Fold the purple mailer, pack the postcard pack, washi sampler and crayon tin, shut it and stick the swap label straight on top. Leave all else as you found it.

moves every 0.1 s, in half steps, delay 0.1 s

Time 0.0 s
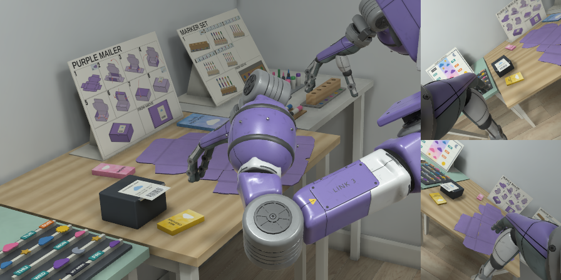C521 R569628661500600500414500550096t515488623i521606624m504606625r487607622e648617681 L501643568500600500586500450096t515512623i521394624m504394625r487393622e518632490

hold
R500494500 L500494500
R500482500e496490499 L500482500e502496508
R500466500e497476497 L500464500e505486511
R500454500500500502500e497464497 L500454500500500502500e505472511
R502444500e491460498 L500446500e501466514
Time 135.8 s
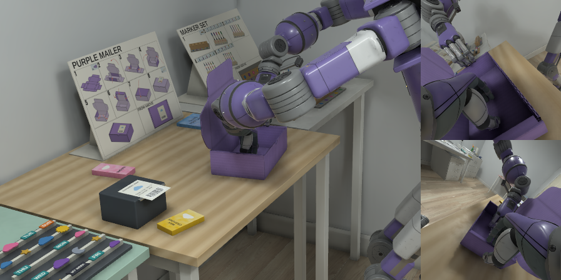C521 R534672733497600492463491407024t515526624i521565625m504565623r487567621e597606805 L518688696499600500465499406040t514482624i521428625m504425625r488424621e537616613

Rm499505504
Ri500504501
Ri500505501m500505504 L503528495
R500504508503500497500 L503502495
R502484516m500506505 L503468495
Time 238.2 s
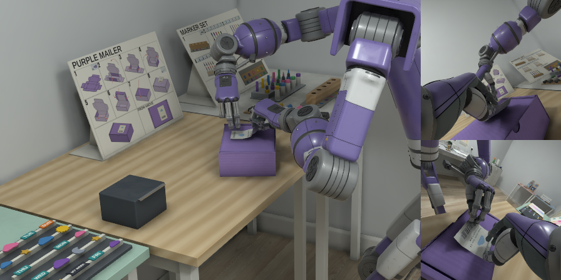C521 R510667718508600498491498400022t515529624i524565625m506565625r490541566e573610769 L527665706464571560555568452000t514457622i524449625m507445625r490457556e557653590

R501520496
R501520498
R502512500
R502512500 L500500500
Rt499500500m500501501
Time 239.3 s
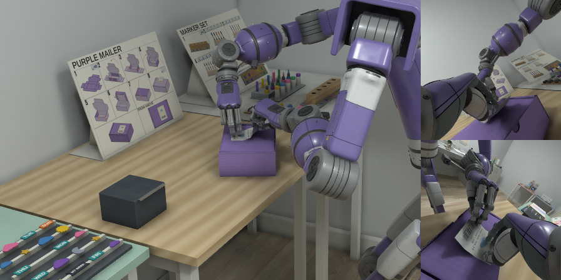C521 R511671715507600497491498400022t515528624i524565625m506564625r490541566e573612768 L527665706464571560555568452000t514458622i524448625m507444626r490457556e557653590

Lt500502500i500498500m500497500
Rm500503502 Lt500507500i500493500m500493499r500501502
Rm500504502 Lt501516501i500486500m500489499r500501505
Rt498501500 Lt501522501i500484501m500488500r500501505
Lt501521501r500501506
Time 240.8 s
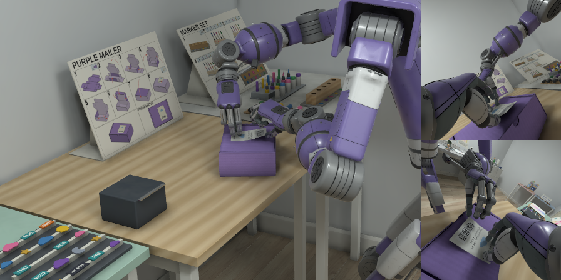C521 R511671715507600497491498400021t515529625i524565625m506565625r490541566e573612768 L529665702464571560555568452035t515479625i524429626m507428626r490460566e559652586

L504492456500508500500e492464448
Rt498498500m501505502 L490484439500516500500e476436425
L478476425500524500500e470408408
Rt497498499 L466476416494528499500e466384409
Rm500506502 L455478414487528499500e469374421
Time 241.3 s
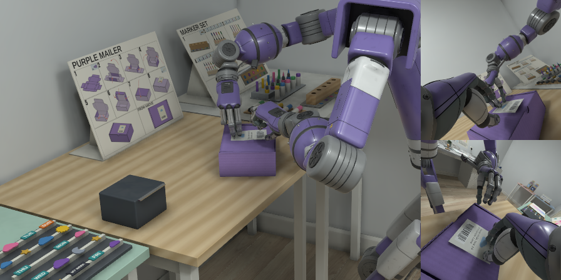C521 R511671715507600497491498400021t515529625i524565625m507565625r490541566e573612768 L528661686473572564548568444034t515478625i524429626m507428626r490460566e556638569

Rt497498500 L448482418483528498500e474374440
L441484415477528499500
L439486418475528500500
L438484418477528499500
Rt499498501 L439484418477528497500
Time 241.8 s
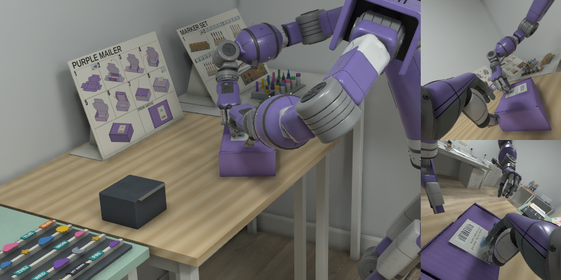C521 R511671715507600497491497400022t514529624i524565625m506565625r490541566e573612768 L513656662489583554530555422034t515478625i524429626m507428626r490460566e549605554

L444488421477526497500
Rm500507503 L463494449485516499500
Rt499497500 L488500484
hold
Rt500497500
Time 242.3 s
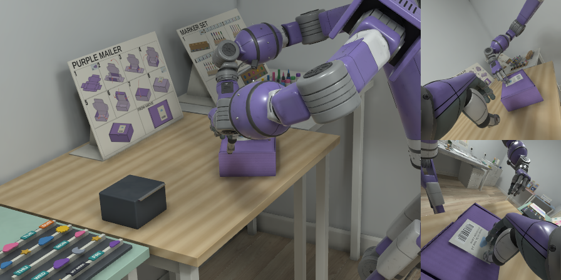C521 R511671715507600497491498400022t514529624i524565625m506565625r490541566e573612768 L504654649497590544518544412034t515478625i524429626m507428626r490460566e549595552

Rm501507503
Rt500497501
R502504501
R504488501t500497501
R520482499
R546488495t501501500m500499500
R550506494t501502500m499495498
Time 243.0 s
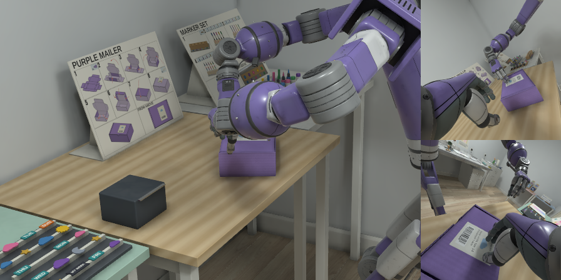C521 R513669715508600497491498400028t514526625i524565625m507572628r490541566e574611770 L504654649497590544518544412034t515478625i524429626m507428626r490460566e549595552

R526522498m499494498e514504509
R506524499
hold
R502500501
R504486501t499501499
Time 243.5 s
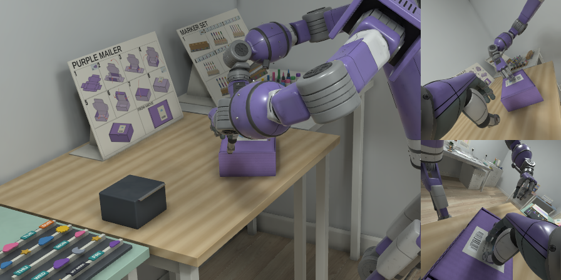C521 R519671714508600497491498400023t515527625i524565625m506565625r490541566e578611773 L504654649497590544518544412034t515478625i524429626m507428626r490460566e549595552

R518480500
R545490498
R547508497
R524522498
R506522501
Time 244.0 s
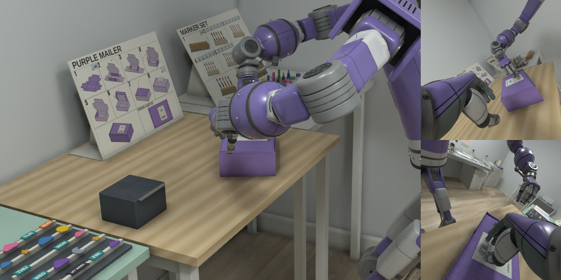C521 R526669714508600497491498400022t515528624i524565625m506565626r490541566e584611776 L504654649497590544518544412034t515478625i524429626m507428626r490460566e549595552

hold
R499500502
R498486500 L500500500
R498482490m500501500
R500490473e484492493
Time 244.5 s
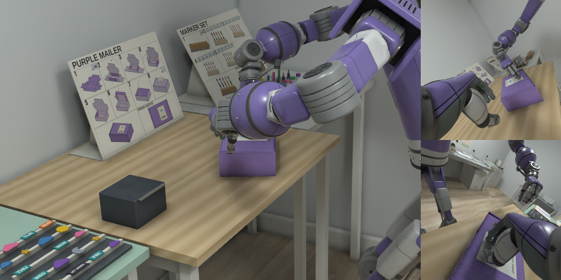C521 R528670713508600497491498400022t515528624i524565625m506565626r490541566e585611776 L504654649497590544518544412034t515478625i524429626m507428626r490460566e549595552

R499506469
R498518484
R500520498
hold
R499498502
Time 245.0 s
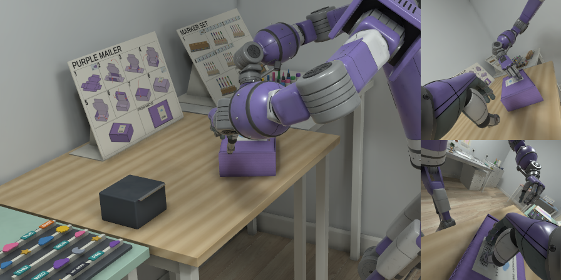C521 R527671709508600497491497400022t515528624i524565625m506565625r490541566e582612775 L504654649497590544518544412034t515478625i524429626m507428626r490460566e549595552

R496482501t500500501
R480478501
R457490502
R455508502
R476522502
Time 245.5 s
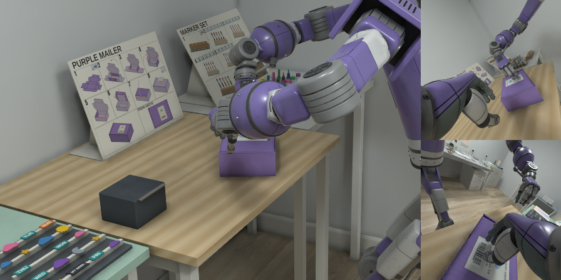C521 R523669709508600497491498400023t515528625i524565625m506566625r490541566e579611773 L504654649497590544518544412034t515478625i524429626m507428626r490460566e549595552

R496522499
R500510500
R500500502
R496486501
R480480501t500500499e484486493
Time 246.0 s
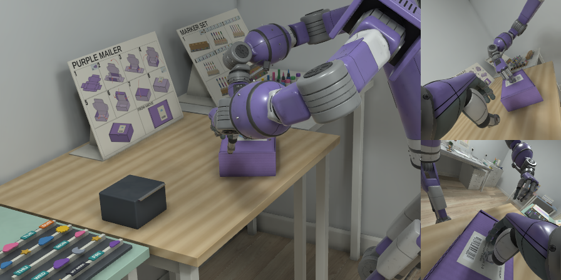C521 R519671709508600497491498400022t515528625i524565625m506566625r490541566e577612771 L504654649497590544518544412034t515478625i524429626m507428626r490460566e549595552

R455488502e466488477
R453506503
R473522500
R492522500t500500501
R500510500
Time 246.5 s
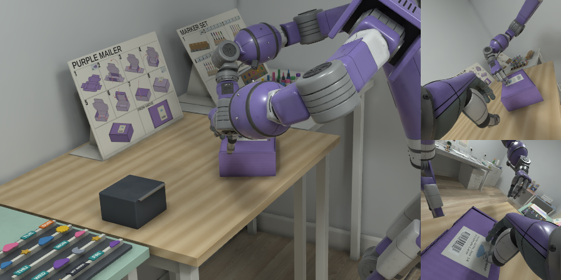C521 R511671710508600497491497400022t515529624i524565625m506566625r490541566e571612767 L504654649497590544518544412034t515478625i524429626m507428626r490460566e549595552

R501500504
R501484506t500499500
R498468525500500502500t500498500
R492460555503500503500t500499500
R491460574503500505500
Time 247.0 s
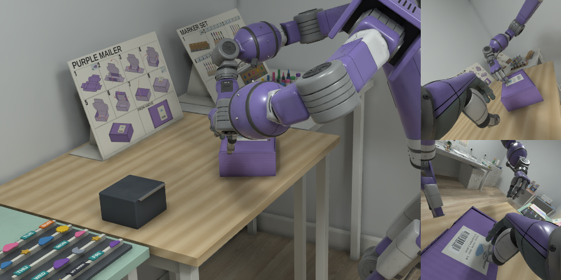C521 R511667712507600497491498400022t515528624i524565625m506566625r490541566e572610768 L504654649497590544518544412034t515478625i524429626m507428626r490460566e549595552

R489460583501500506500
R492470563501500504500e512476518
R497486530502500501500e504484509
hold
hold
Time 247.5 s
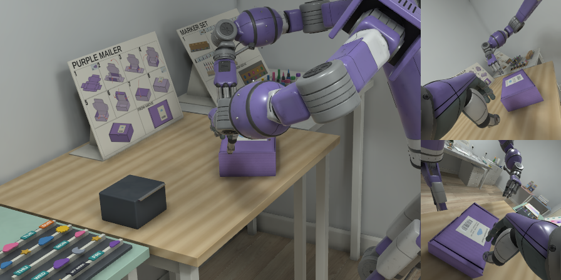C521 R509659729503600499491499400023t515528625i524565625m506566625r490541566e576605773 L504654649497590544518544412034t515478625i524429626m507428626r490460566e549595552

hold
R497484523496500501500t500495500i500505500m500505500 Lt500505500i500494500m499495500
R495466548492500500500t500489500i500511500m500511500 Lt500511500i500489500m499490500
R496458561490500500500t500485500i500515500m500515500 Lt500512500i500488500m500489500
R500462560492500500500t500486500i500513500m500513500
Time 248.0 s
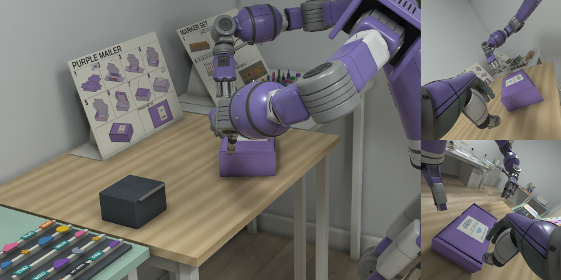C521 R508656732503600497491498400029t515525625i524568626m506569625r490541566e576604774 L504654649497590544518544412040t515480625i524425626m506425626r490460566e549595552

R502462561492500500500i500508500
R506462560492500500500
R510464561492500500500
R510466561492500502500e508482508
R511466563490500500500e505480505
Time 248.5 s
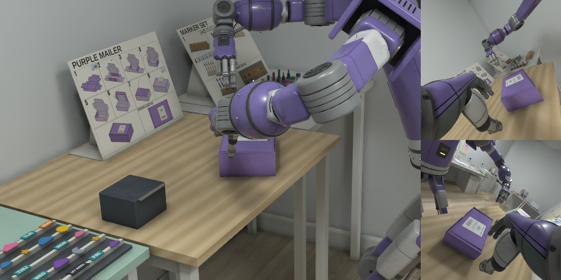C521 R509645750502599488492488401060t515509625i524584626m506584625r490541566e579601776 L504654649497590544518544412059t514491625i524416626m507416626r490460566e549595552

R511470555492500500500e500484502
R508482533
R502494510
hold
hold
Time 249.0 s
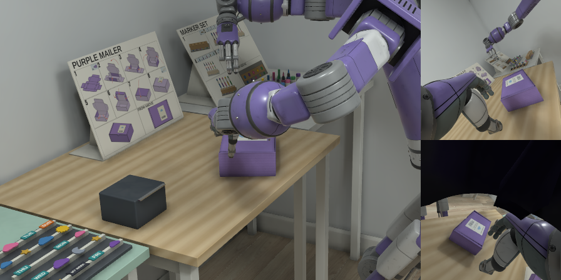C521 R511639761501598482492482402060t515509625i524584626m506584625r490541566e579597777 L504654649497590544518544412059t514491625i524416626m507416626r490460566e549595552

R499488486486502501500
R497474472474502502500
R496470466469500501500
R494470466469500501500
R496472464470502503500
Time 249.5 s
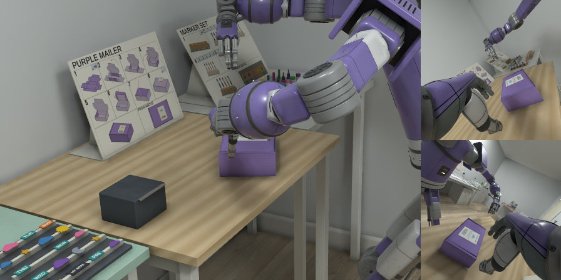C521 R511634756500595467491468406060t515509625i524584626m506584625r490541566e579599776 L504654649497590544518544412059t514491625i524416626m507416626r490460566e549595552

R497474468472502503500
R497484480482500502500
hold
hold
hold
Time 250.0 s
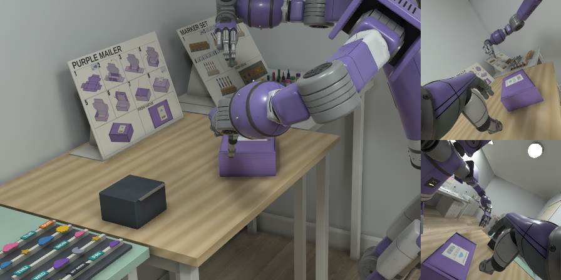C521 R510628748498587450492450414060t515509625i524584626m506584625r490541566e579602776 L504654649497590544518544412059t514491625i524416626m507416626r490460566e549595552

hold
hold
hold
hold
hold
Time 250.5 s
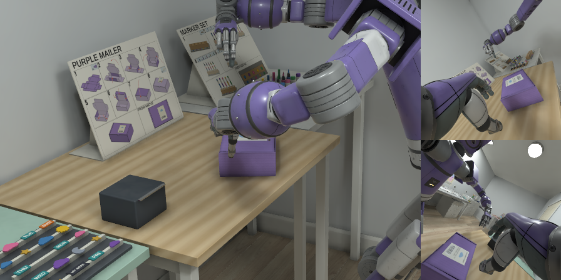C521 R510628748498587450492450414060t515509625i524584626m506584625r490541566e579602776 L504654649497590544518544412059t514491625i524416626m507416626r490460566e549595552

hold
hold
hold
hold
hold
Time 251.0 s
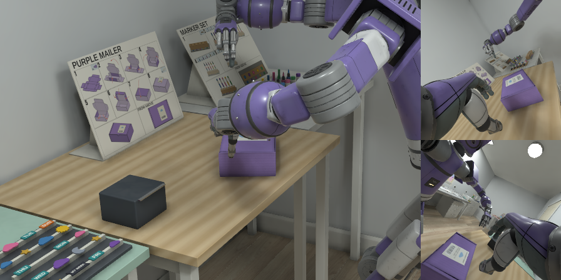C521 R510628748498587450492450414060t515509625i524584626m506584625r490541566e579602776 L504654649497590544518544412059t514491625i524416626m507416626r490460566e549595552

done
